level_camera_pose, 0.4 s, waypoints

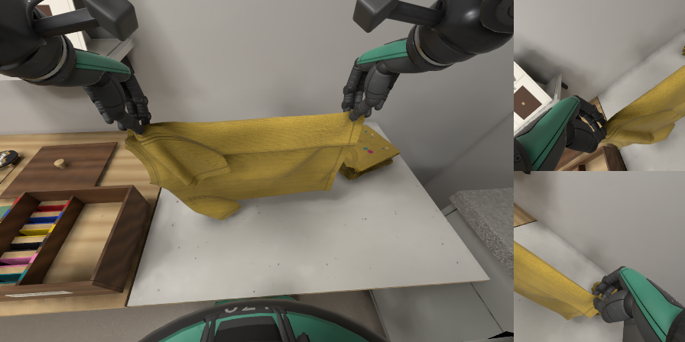R 175 205 297, 0 100 1, -7 -1 100, 0, tips 16 46 121, 22 58 125, 4 56 124, -12 52 122, -28 54 109. L -201 208 265, 0 100 -1, 7 -1 -100, 0, tips 18 -43 122, 23 -58 125, 4 -58 125, -12 -53 122, -28 -55 109. Base. Head -5 48. Camera 1372, 0 78 63, 100 0 0
R544551324500600501493499600000t500500500i500500500m500500500r500500500l500500500 L450552316500600499507499400000t500500500i500500500m500500500r500500500l500500500 B500500500 E500500

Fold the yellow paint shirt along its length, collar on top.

R543554330500600501493499600000t503524487i497483493m501493497r500501500 L449555322500600499507499400000t502474486i497519492m501510496r500499500
